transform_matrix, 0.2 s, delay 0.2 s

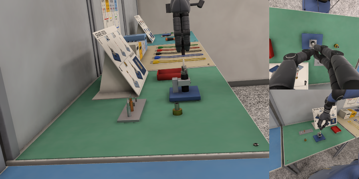R 536 -27 189, -3 12 -99, -18 98 12, 0, tips 0 -9 176, 15 7 178, -15 8 178. Base. Camera 353 1046 337, 33 -91 -26, -95 -31 -11
matrix: -0.983 -0.180 -0.027 0.536 -0.182 0.976 0.118 -0.027 0.005 0.121 -0.993 0.189; gripper: 0.000; thumb: 0.000 -0.009 0.176; index: 0.015 0.007 0.178; middle: -0.015 0.008 0.178
base: 0.000 0.000 0.000

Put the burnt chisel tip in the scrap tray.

matrix: -0.980 -0.190 0.050 0.555 -0.183 0.975 0.128 -0.073 -0.073 0.116 -0.991 0.190; thumb: 0.000 -0.008 0.176; index: 0.015 0.007 0.177; middle: -0.015 0.007 0.178
base: 0.000 0.000 -0.001
